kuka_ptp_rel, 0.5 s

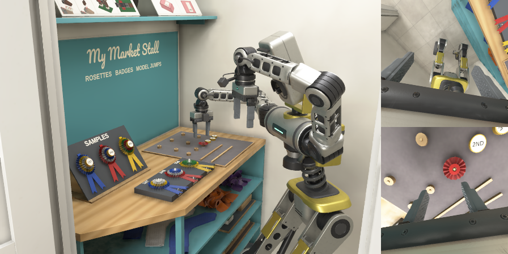R joints 81 105 -74 107 -85 96 74, 279 -521 942, 0 0 -100, -95 -31 0, 62. L joints 154 34 -110 100 143 -101 61, 313 135 1192, 0 0 -100, 0 -100 0, 110. Torso joints 347. Base. Camera 789 1346 1533, -23 -93 -27, -97 24 0

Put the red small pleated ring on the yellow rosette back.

R: PTP_REL {A1 -1.34, A2 3.21, A3 -2.49, A4 -2.66, A5 -0.32, A6 -3.53, A7 -5.97}
